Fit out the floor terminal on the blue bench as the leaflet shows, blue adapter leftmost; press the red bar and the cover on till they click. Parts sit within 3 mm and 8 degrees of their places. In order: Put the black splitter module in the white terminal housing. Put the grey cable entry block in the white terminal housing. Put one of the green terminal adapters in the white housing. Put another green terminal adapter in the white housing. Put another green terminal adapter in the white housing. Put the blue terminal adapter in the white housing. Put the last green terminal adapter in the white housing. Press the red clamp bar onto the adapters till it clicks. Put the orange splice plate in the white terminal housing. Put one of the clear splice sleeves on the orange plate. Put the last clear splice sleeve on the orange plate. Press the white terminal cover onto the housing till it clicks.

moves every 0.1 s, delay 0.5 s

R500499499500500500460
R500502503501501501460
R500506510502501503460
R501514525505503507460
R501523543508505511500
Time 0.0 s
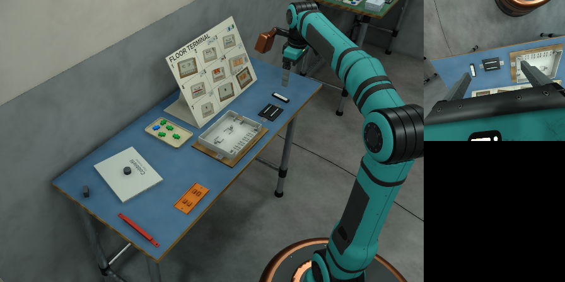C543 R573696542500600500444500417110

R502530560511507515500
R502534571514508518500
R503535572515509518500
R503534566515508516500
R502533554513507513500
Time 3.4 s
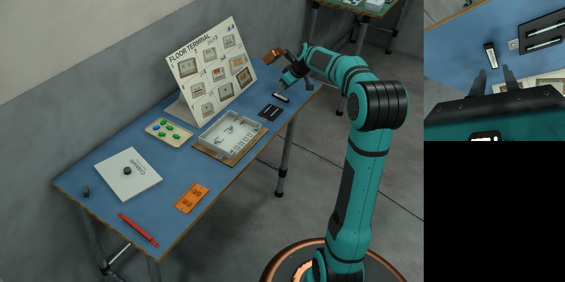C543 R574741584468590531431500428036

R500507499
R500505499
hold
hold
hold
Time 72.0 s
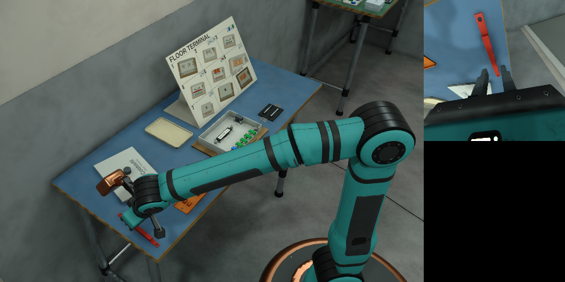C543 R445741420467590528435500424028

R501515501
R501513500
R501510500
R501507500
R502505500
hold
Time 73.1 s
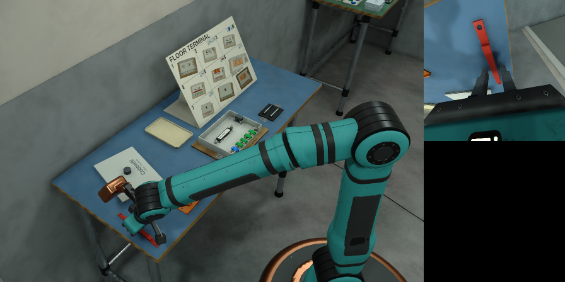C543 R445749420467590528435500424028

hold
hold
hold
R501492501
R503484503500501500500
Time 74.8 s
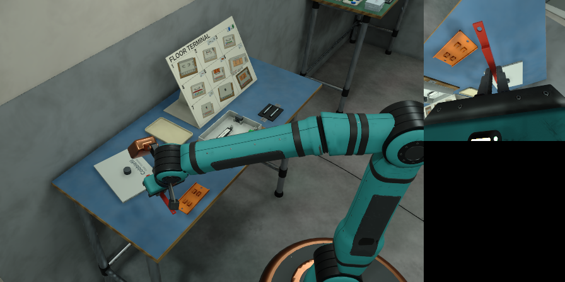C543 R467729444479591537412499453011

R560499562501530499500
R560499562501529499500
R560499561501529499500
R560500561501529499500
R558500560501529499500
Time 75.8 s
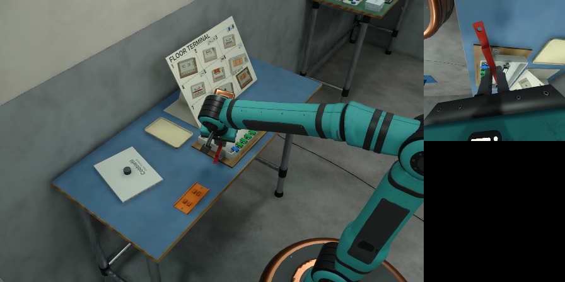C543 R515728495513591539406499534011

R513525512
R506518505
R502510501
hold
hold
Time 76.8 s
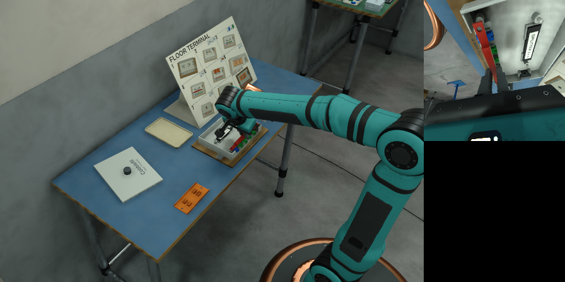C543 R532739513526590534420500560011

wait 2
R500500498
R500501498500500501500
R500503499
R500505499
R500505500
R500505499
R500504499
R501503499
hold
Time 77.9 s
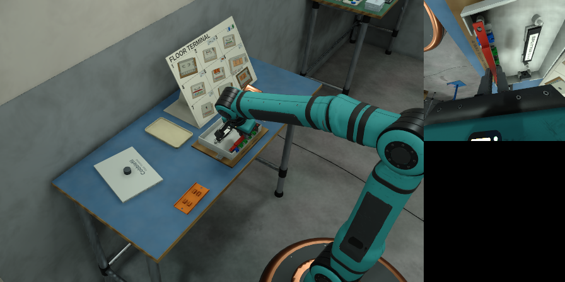C543 R532740513525591534420500560011

hold
hold
R500502499
R500505499
R500507499
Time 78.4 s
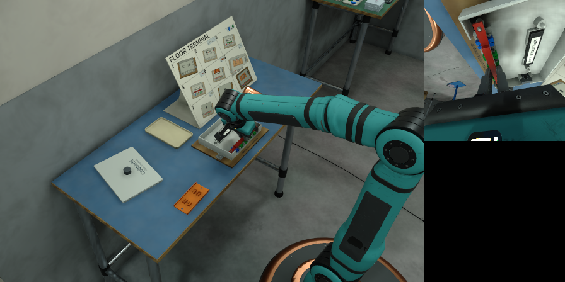C543 R532742513525590534420500560011

R501508499
R501509499
R501510499
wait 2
R500506499
R500503499
R500500499
R501497499
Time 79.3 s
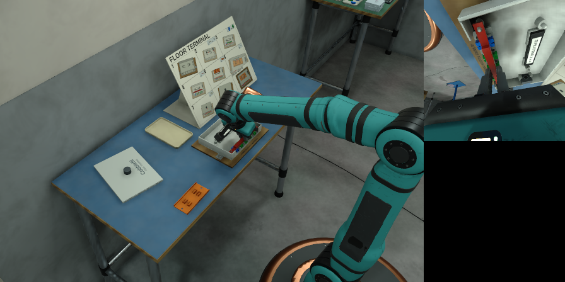C543 R532743513526590535420499560011

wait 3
R500497499499500500510
R500497499499500500508
hold
hold
R501496499
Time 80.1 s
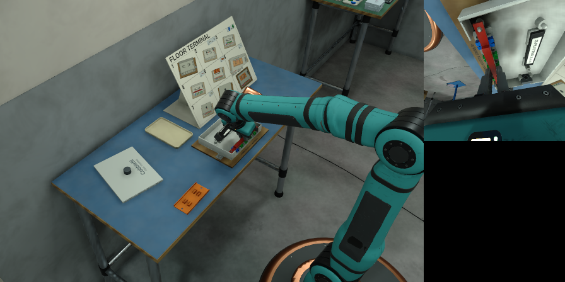C543 R532743513526590535420500560011

R501490499
R498481495
R492471489
R484469477500500501540
R474473463500500501540
R465481451499500501538
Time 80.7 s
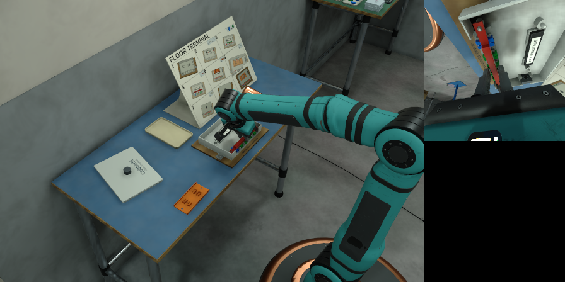C543 R532742513526591534420500560019

R459490442499499500500
R456496438
R455499436499499501500
R455500436
R455500436498499501500
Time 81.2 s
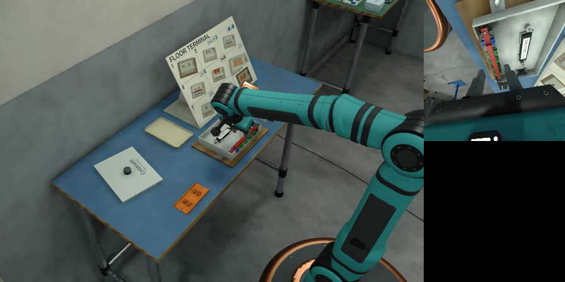C543 R526732505525591534420500560059

R455500436498499501500
R456501438498499501500
R460506442
R465514450
R472522460498499501500
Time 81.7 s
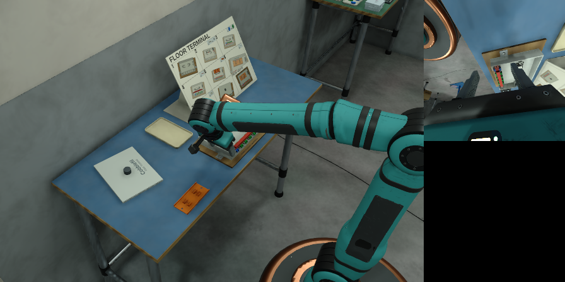C543 R508730480524591534419499559070

R479527471
R487526481
R494520489
R498512495
hold
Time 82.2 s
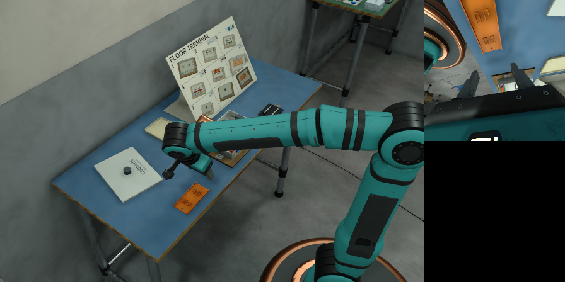C543 R491732456523591533419500558070

hold
R501500500
hold
hold
hold
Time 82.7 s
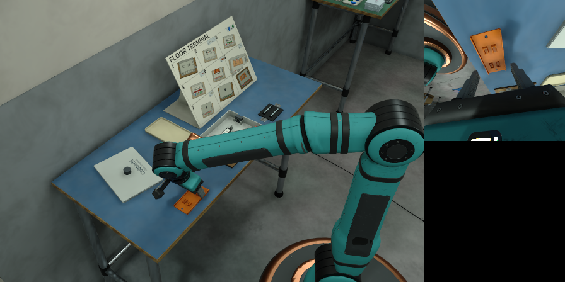C543 R486741450523592532418500558070

R501504500
R502509500
R502514500
R501515500
R501513500
R501511500
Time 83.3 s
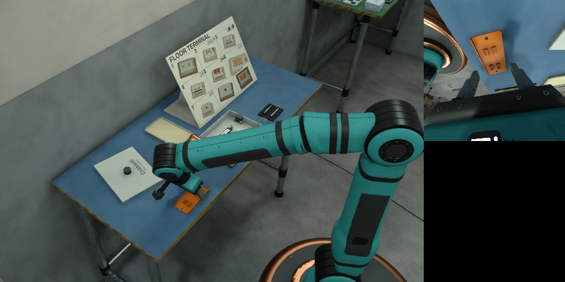C543 R486742450523592532418500558070

R501508500
R501506500
hold
R501501500
hold
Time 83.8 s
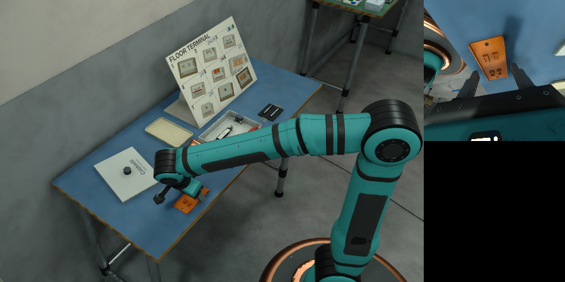C543 R486748450523592532418500558070

R501499500500501500477
hold
hold
hold
hold
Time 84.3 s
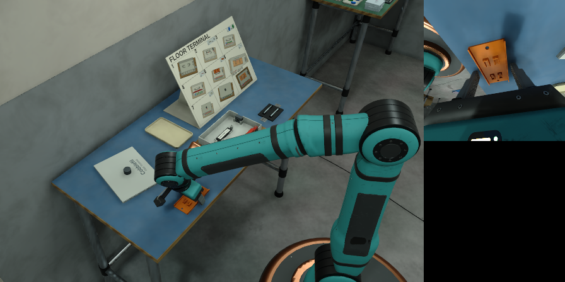C543 R486750450523592532418500558070

hold
R501493500
R501486502
R504474510
R508465521
R515458537
R521457552
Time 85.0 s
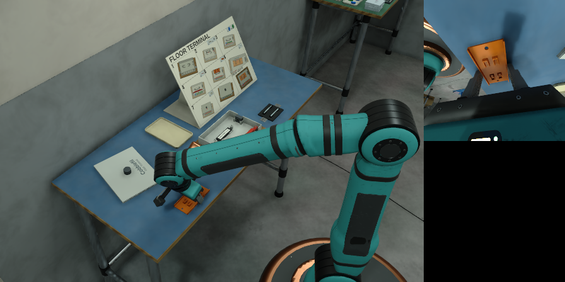C543 R486749450523592532419500558055

R526464564
R528475571501501500500
R529486574
R529493575
R530496575
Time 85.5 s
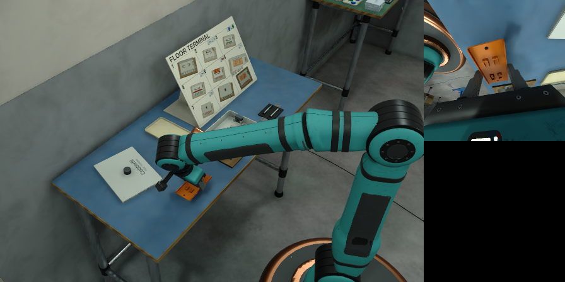C543 R490736460523592531419500558055

R530498575501501500500
R529499572
R527501569
R523507560
R520513549
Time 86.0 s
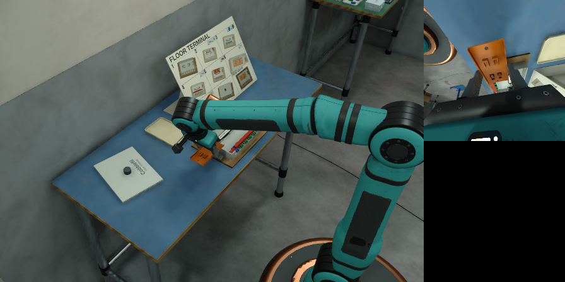C543 R501730490523592531419500559055

R515521535
R510525524501501499500
R506523513
R503517506
R501509501
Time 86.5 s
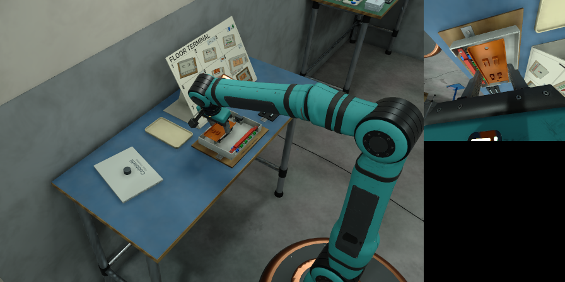C543 R511732517523592530420500560055

hold
hold
hold
R500500499501499501500
R500502499
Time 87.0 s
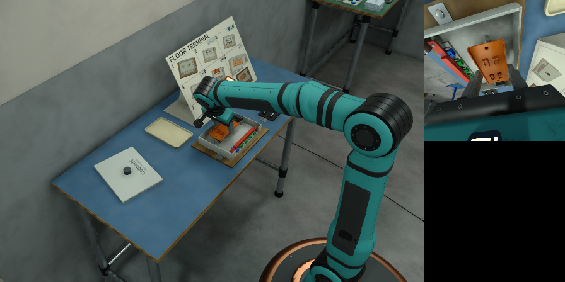C543 R514740523524592531420501561055

R500504499
R500505499
R500505499
R500505499
R501504499
R501504499
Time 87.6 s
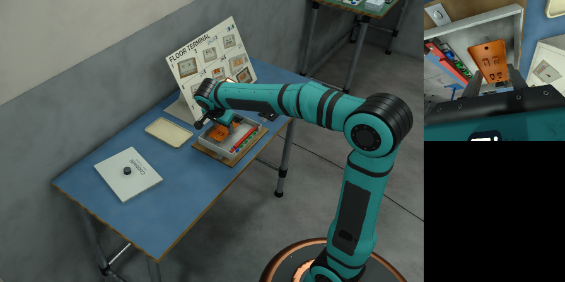C543 R514741523523592532420499560055

hold
hold
hold
R500499500500500500510
R500499500500500500507
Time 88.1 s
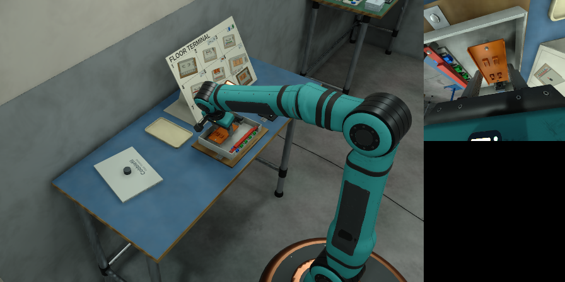C543 R514744523523592532420499560055

hold
hold
R501498499
R501493499
R502487500
R506476503
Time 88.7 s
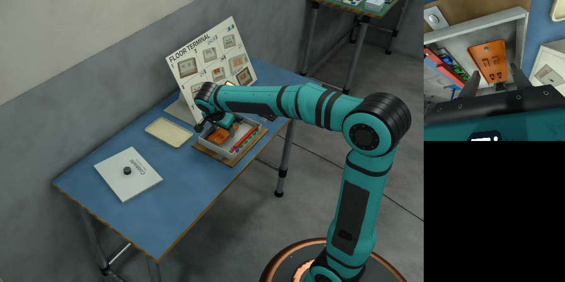C543 R514744523523592532420499560062

R512468509500500500460
R524467520500500499460
R536473530500500499460
R546483540501500499500
R554492546
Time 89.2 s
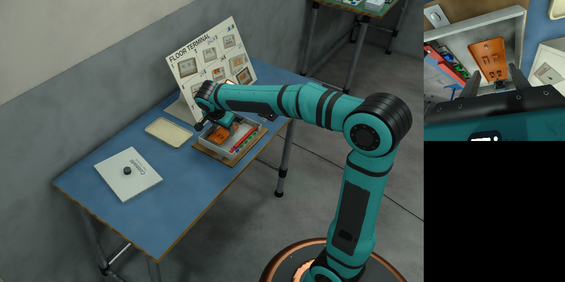C543 R514741523523592532420499560062

R557496549502500499500
R559498550
R557499548502500499500
R555501546
R548508540502501498500
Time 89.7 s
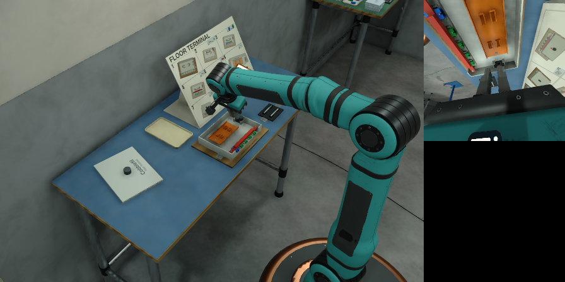C543 R528731536524592532420500560014

R541515534
R530522525
R522524517
R513521509
R506515504
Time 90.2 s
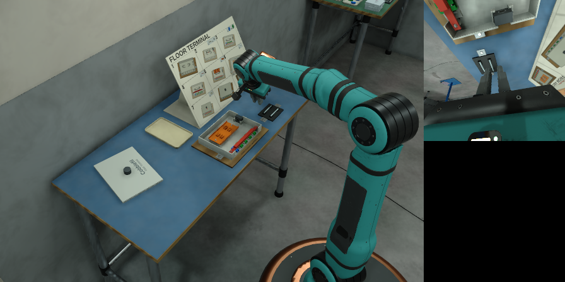C543 R551732556524591533420500560014

hold
hold
hold
R501499499
hold
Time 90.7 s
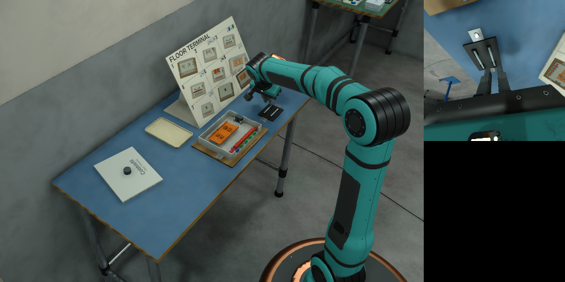C543 R560741563526591533420500560014

hold
R500506498
R500512498
R500515498
R500513498
R500510499
R500507499
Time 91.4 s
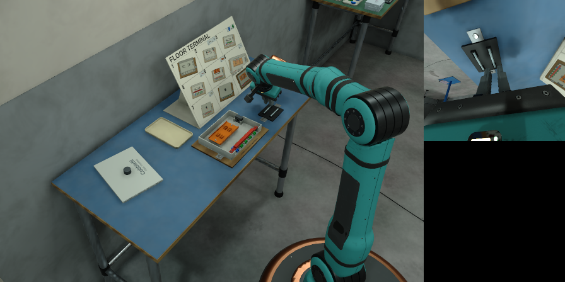C543 R560742563526591534420500560014

hold
hold
hold
R500499499500500500486
hold
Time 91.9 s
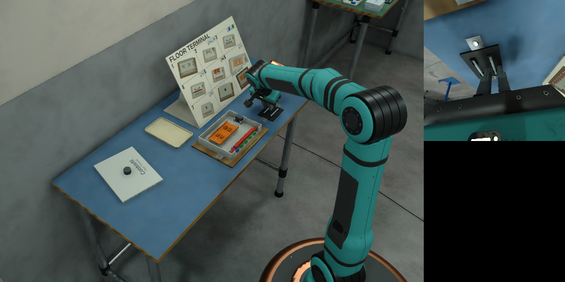C543 R560748563526591534420500560014

hold
hold
hold
hold
R500493498
R499487497
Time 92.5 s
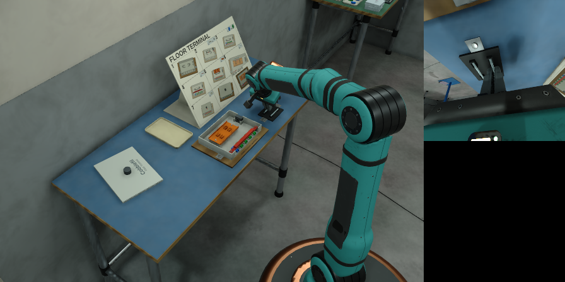C543 R560748563526591534420500560003

R494475493
R486466487
R472460477
R460461467
R450470458
R444481454
R441490451
R440496450
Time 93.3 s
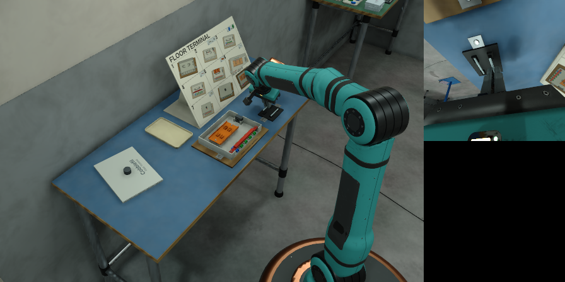C543 R557741561526590534420500560003

R443499452
R446501455
R454506461
R462512468
R473519477
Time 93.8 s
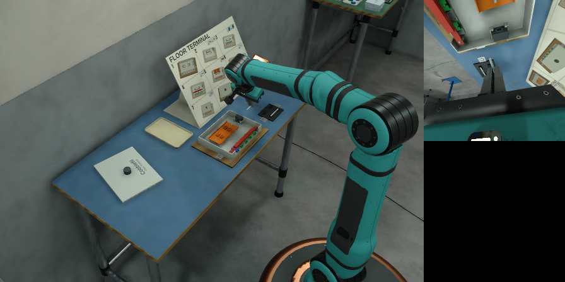C543 R536731544526590534420500560003

R482523484
R490521491
R496515495
R499508498
hold
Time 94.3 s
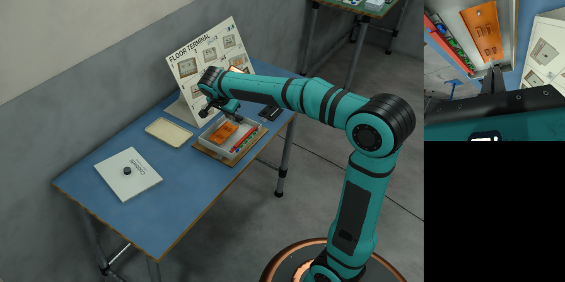C543 R516733527526590534420500560003

hold
R500499500500499500500
hold
hold
R501499499
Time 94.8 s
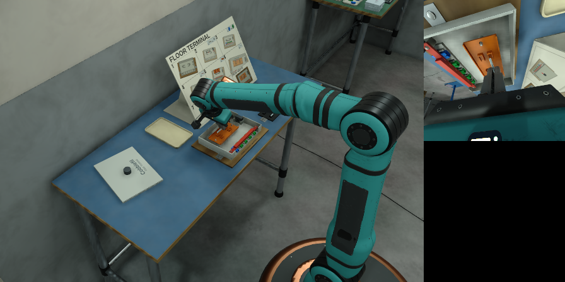C543 R512740524526590534420500560003

R501500499
R501501499
R501503500
R501504500
R501504500
R501504499
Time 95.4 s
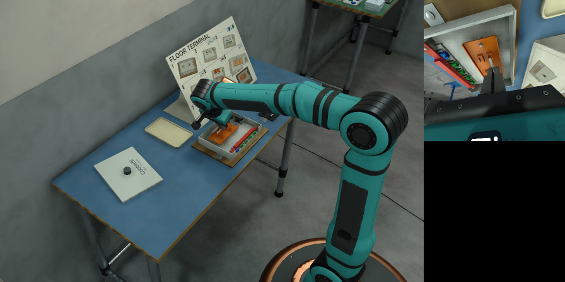C543 R512740525526591534420500560003

R501503499
R500502499
hold
hold
hold
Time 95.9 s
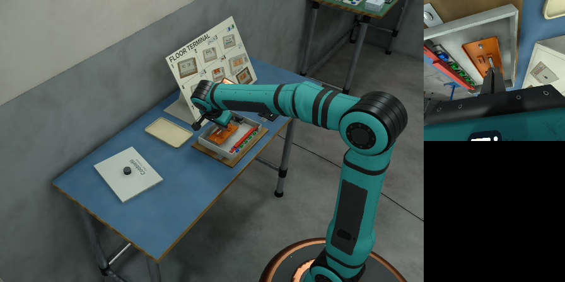C543 R512742525526591534420500560003

R501499499500500501510
R501499499500500501507
hold
hold
R500498500
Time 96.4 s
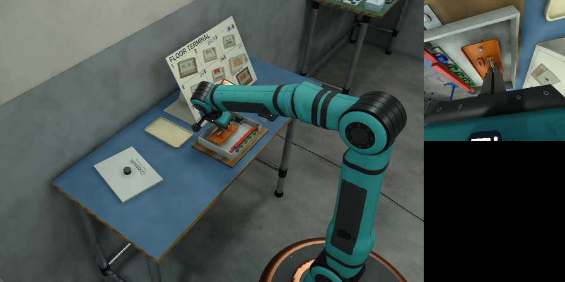C543 R512743525526591534420500560003

R501493500
R502487500
R508476503
R517468509501500500504
R531468518
R545475527
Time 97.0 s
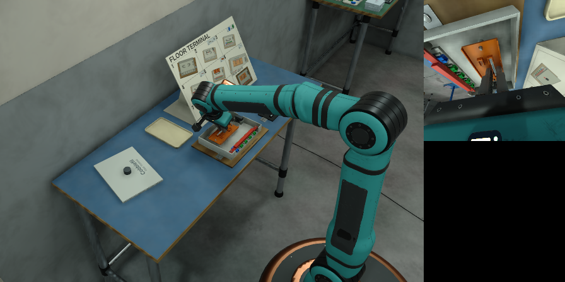C543 R512743525525591534420500560010

R556486534
R562493538500501500500
R565497539
R566498539
R566499538500500499500
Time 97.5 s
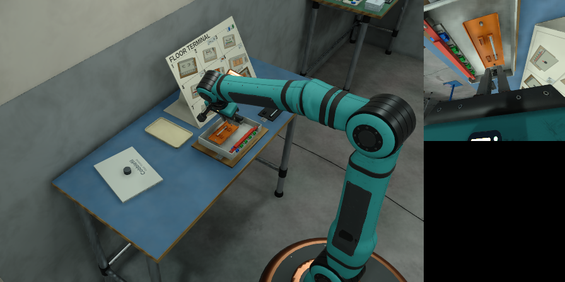C543 R521732530525591534420499560014

R563501537
R555508532
R546515527
R535522520
R525525514
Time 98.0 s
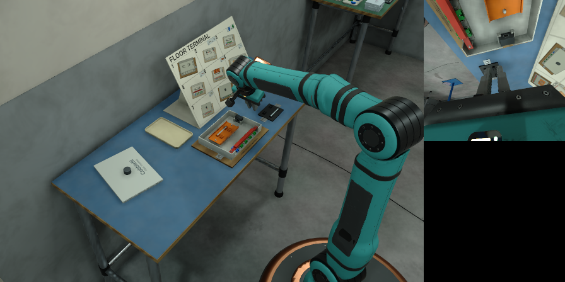C543 R547731546525591533420499560014

R514521508
R507515503
R502508500
hold
hold
